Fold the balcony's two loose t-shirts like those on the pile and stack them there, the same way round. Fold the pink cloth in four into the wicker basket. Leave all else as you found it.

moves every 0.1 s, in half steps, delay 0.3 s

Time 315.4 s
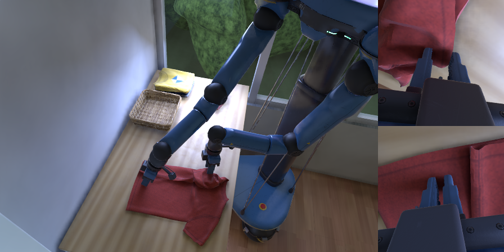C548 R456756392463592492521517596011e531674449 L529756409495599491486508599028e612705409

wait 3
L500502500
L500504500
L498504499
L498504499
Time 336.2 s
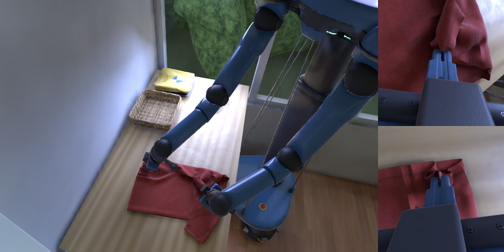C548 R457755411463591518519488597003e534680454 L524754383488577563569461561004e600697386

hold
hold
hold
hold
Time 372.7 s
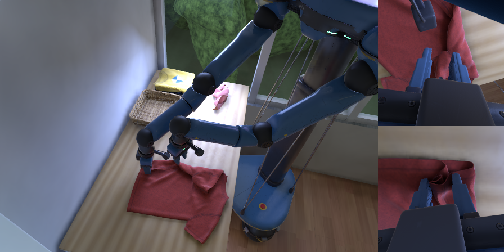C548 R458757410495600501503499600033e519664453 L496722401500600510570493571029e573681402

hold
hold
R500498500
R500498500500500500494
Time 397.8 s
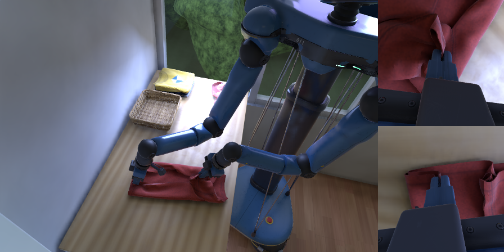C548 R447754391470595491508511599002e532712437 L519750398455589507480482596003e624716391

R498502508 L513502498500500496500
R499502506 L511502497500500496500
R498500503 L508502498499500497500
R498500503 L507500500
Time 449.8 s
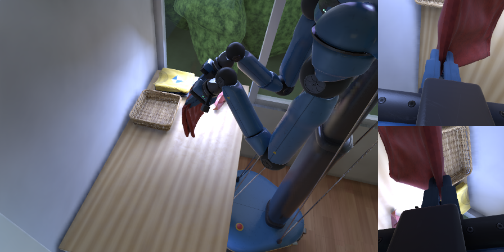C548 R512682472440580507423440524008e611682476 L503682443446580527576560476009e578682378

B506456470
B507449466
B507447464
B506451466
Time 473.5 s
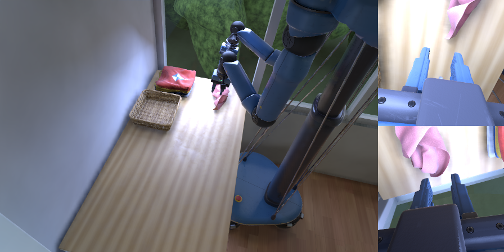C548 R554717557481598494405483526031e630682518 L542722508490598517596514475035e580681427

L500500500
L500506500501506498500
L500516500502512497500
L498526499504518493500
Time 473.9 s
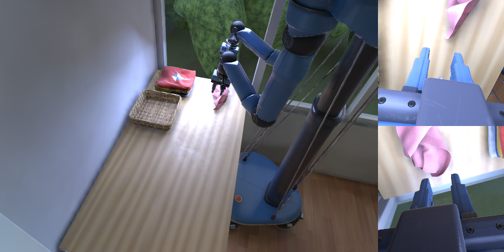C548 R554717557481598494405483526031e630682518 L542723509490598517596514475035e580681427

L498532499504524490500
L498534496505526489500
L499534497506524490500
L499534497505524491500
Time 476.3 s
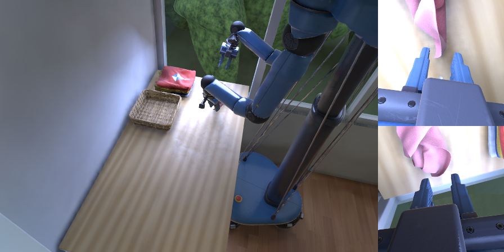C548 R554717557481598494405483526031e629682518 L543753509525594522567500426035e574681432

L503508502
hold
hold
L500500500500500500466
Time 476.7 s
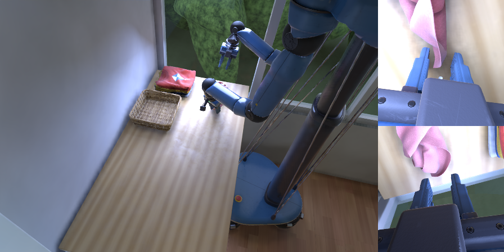C548 R554717557481598494405483526031e629682518 L545757510525594523567500426035e574680433

hold
hold
hold
hold
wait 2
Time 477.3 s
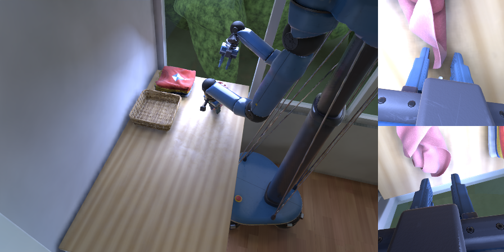C548 R554717557481598494405483526031e629682518 L545757510525594523567500426021e574680433

hold
hold
hold
hold
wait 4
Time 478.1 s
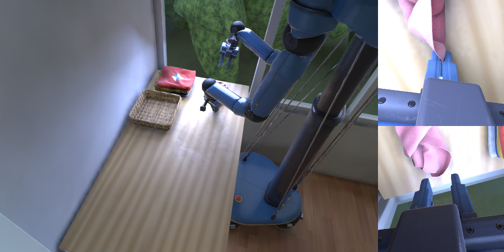C548 R554717557481598494405483526031e629682518 L545757510525594523567500426005e574680433

hold
hold
hold
hold
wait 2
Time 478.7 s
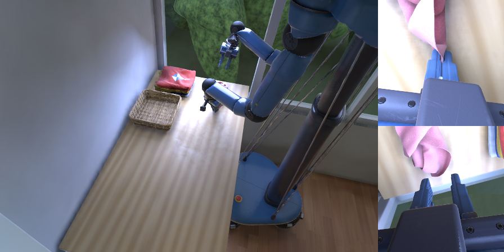C548 R554717557481598494405483526031e629682518 L545757510525594523567500426005e574680433

hold
hold
hold
hold
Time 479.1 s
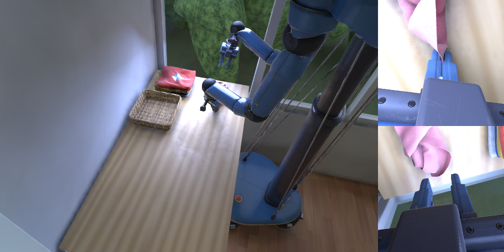C548 R554717557481598494405483526031e629682518 L545757510525594523567500426005e574680433

hold
hold
hold
hold
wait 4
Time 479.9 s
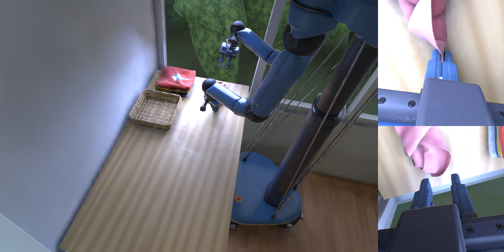C548 R554717557481598494405483526031e629682518 L545757510525594523567500426005e574680433

hold
hold
hold
hold
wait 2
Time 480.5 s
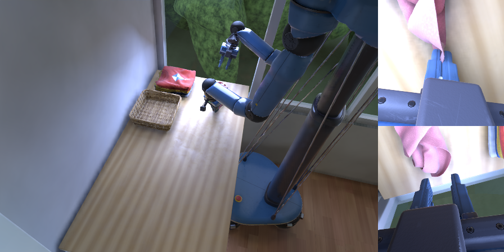C548 R554717557481598494405483526031e629682518 L545757510525594523567500426005e574680433

hold
hold
hold
hold
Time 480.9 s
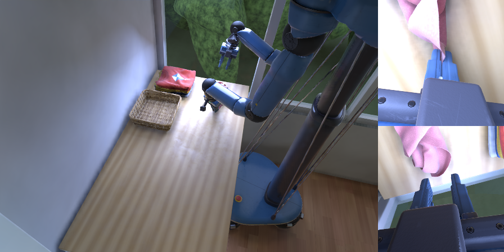C548 R554717557481598494405483526031e629682518 L545757510525594522567500425005e574680433

hold
hold
hold
L498488496502498501500
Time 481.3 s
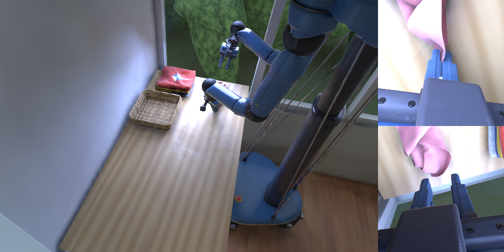C548 R554717557481598494405483526031e629682518 L544757510525594523567500426005e574680433

L493472493502494504500
L490458487503490507500
L487450483504488509500
L485446479505486510500
L483446478505486510500
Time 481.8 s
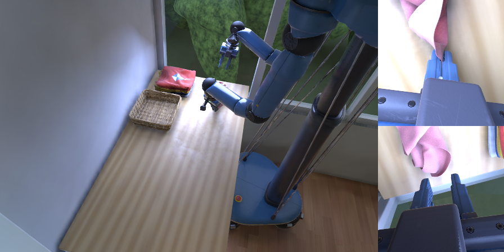C548 R554717557481598494405483526031e629682518 L543753509522594525570503428005e576681429

L480446479505486510500
L480448479504488509500
L479448477503488511500
L478448475503488511500
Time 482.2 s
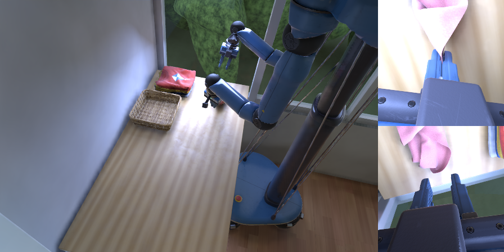C548 R554717557481598494405483526031e629682518 L540742505513595530575510435005e580682423

L476450474504488512500
L475450473504488512500
L474450474503490511500
L475450473503490511500
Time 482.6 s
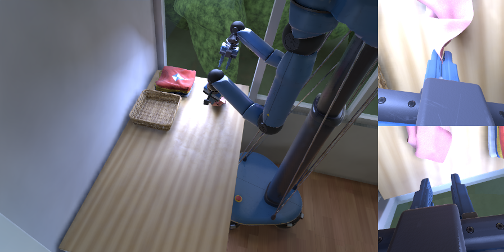C548 R554717557481598494405483526031e629682518 L536731500503594533580518443005e584682418

L475450473504488512500
L475452473503488514500
L473452472503488514500
L471452471502490513500
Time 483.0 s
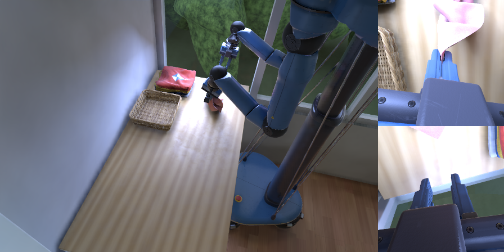C548 R554717557481598494405483526031e629682518 L530719493491593536582527450005e588682414

L472454469502492513500
L474454470503492514500
L472454469502492515500
L470454468502492515500
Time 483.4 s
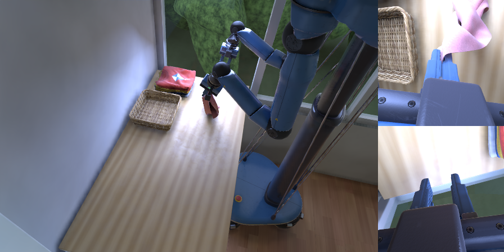C548 R554717557481598494405483526031e629682518 L523707486477590537583538459005e591681412

L470454468502492513500
L470454468502492513500
L469456467502492515500
L472458466502492515500
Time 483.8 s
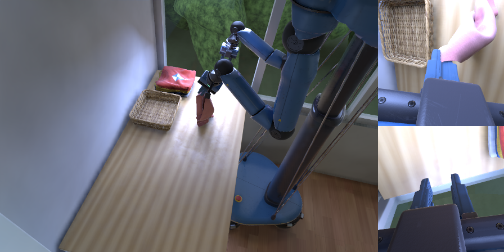C548 R554717557481598494405483526031e629682518 L518698480467586538581547464005e593681411

L477464472503494511500
L482474480502496508500
L489488491
L497496498
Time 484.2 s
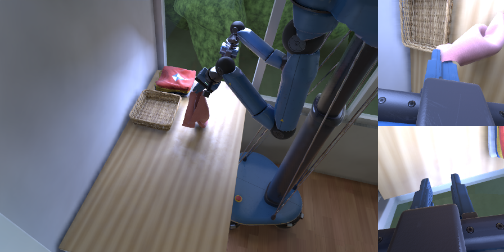C548 R554717557481598494405483526031e629682518 L511688473456582537578556470005e594681412

hold
L502500501502498501500
hold
hold
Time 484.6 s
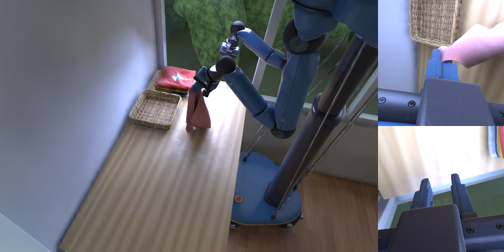C548 R554717557481598494405483526031e629682518 L508685470452580537576558471005e594681413

hold
L498500499498500499500
hold
hold
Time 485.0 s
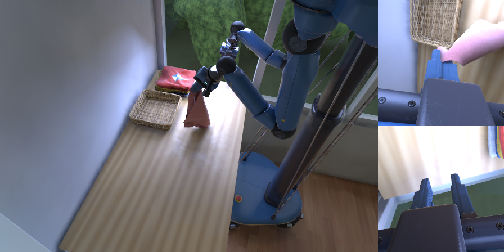C548 R554717557481598494405483526031e629682518 L509685470451579537576559473005e595681412

hold
hold
hold
hold
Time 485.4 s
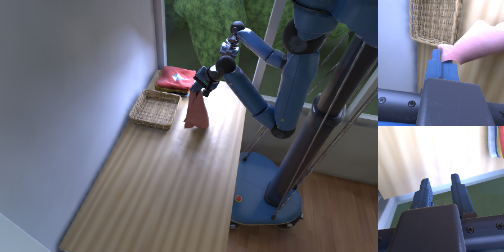C548 R554717557481598494405483526031e629682518 L508685470452580536576558472005e594681413

hold
hold
hold
hold
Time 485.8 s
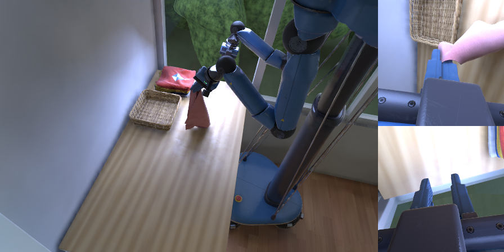C548 R554717557481598494405483526031e629682518 L509685470452580536576558472005e594681413

hold
hold
hold
hold
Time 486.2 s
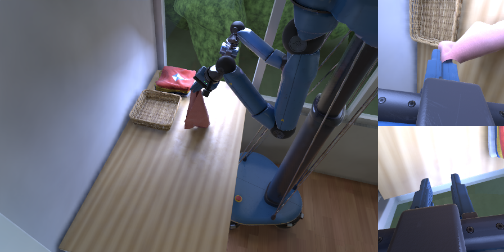C548 R554717557481598494405483526031e629682518 L508685470452580536576558472005e594681413

hold
hold
hold
hold
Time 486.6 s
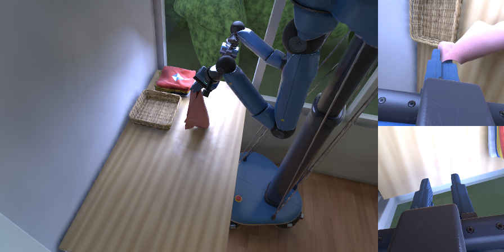C548 R554717557481598494405483526031e629682518 L508685470452580536576559472005e594681413

hold
hold
hold
hold
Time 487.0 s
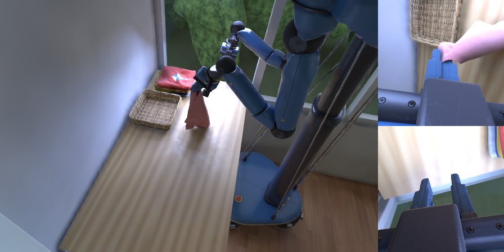C548 R554717557481598494405483526031e629682518 L508685470452580536576558472005e594681413

hold
hold
hold
hold
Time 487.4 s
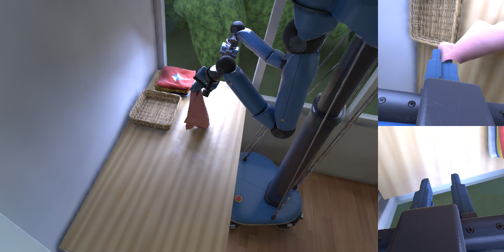C548 R554717557481598494405483526031e629682518 L508685470452580536576558472005e594681413

hold
hold
hold
hold
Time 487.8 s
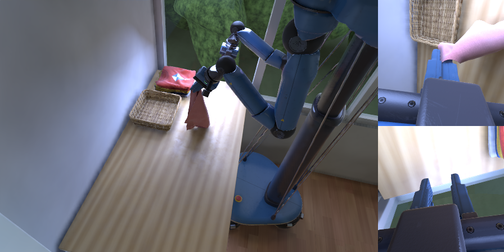C548 R554717557481598494405483526031e629682518 L508685470452580536576558472005e594681413

hold
hold
hold
hold
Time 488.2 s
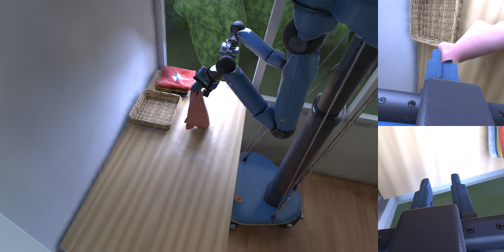C548 R554717557481598494405483526031e629682518 L508685470452580536576559472005e594681413

hold
hold
hold
hold
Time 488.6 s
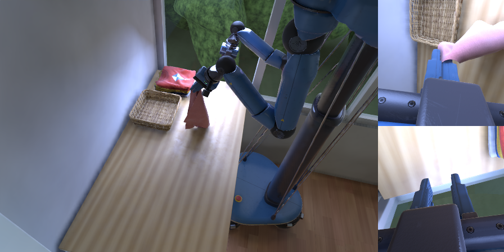C548 R554717557481598494405483526031e629682518 L508685470452580536576558472005e594681413

hold
hold
hold
hold
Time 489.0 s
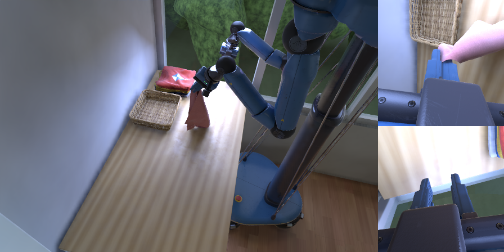C548 R554717557481598494405483526031e629682518 L508685470452580536576558472005e594681413

hold
hold
hold
hold
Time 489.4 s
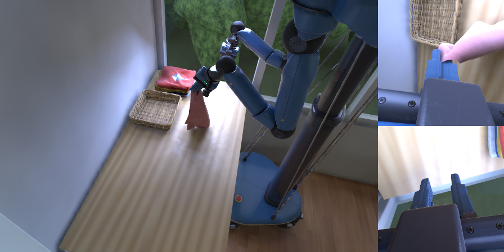C548 R554717557481598494405483526031e629682518 L508685470452580536576558472005e594681413

hold
hold
hold
hold
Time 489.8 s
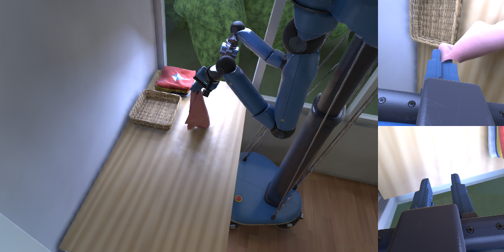C548 R554717557481598494405483526031e629682518 L508685470452580536576559472005e594681413

hold
hold
hold
hold
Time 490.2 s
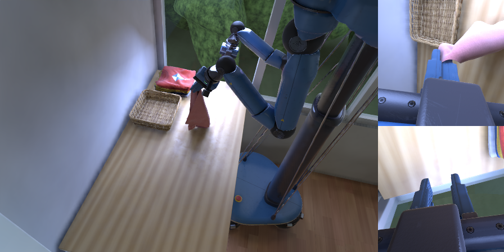C548 R554717557481598494405483526031e629682518 L508685470452580536576558472005e594681413

hold
hold
hold
hold
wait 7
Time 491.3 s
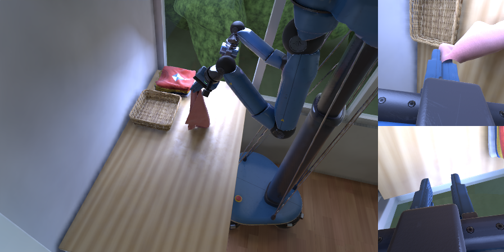C548 R554717557481598494405483526031e629682518 L508685470452580536576559472005e594681413

hold
hold
hold
hold
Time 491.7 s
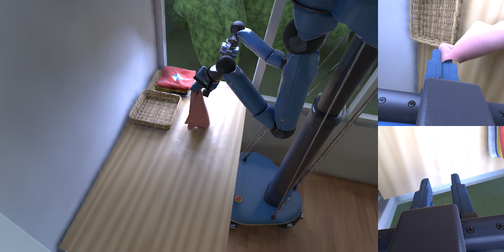C548 R554717557481598494405483526031e629682518 L508685470452580536576558472005e594681413

hold
hold
hold
hold
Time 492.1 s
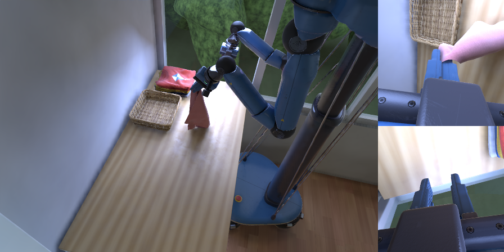C548 R554717557481598494405483526031e629682518 L508685470452580536576559472005e594681413

hold
hold
hold
hold
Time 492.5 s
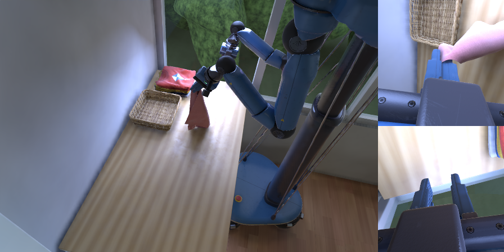C548 R554717557481598494405483526031e629682518 L508685470452580536576558472005e594681413

hold
hold
hold
hold
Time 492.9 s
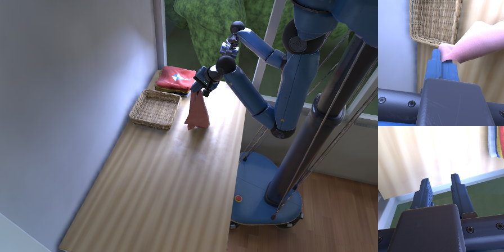C548 R554717557481598494405483526031e629682518 L508685470452580536576558472005e594681413

hold
hold
hold
hold
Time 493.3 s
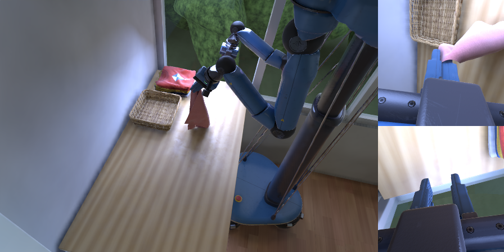C548 R554717557481598494405483526031e629682518 L508685470452580536576558472005e594681413

hold
hold
hold
hold
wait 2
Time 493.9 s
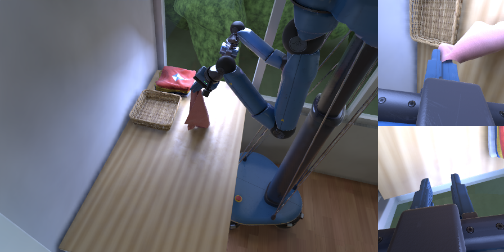C548 R554717557481598494405483526031e629682518 L508685470452580536576559472005e594681413

hold
hold
hold
hold
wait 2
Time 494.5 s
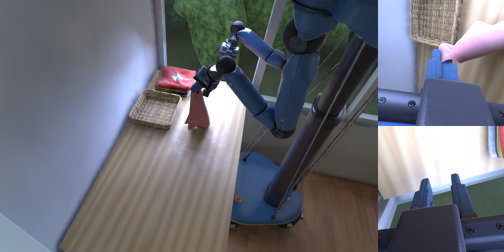C548 R554717557481598494405483526031e629682518 L508685470452580536576559472005e594681413

hold
hold
hold
hold
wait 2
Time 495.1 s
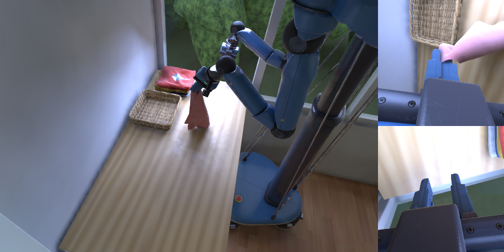C548 R554717557481598494405483526031e629682518 L508685470452580536576559472005e594681413

hold
hold
hold
hold
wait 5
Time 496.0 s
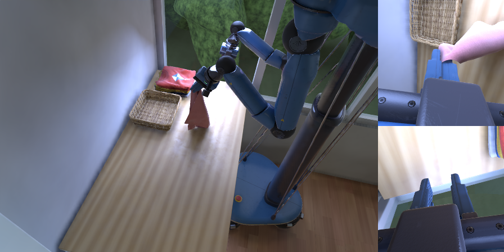C548 R554717557481598494405483526031e629682518 L508685470452580536576558472005e594681413

hold
hold
hold
hold
